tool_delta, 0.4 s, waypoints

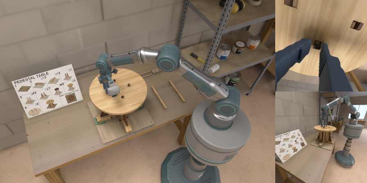R -163 1177 921, 2 100 -5, 43 -5 -90, 24. Base. Camera 2247, 2 79 62, 100 -2 0

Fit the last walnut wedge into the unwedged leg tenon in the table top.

R549568467501501501565 B501500500
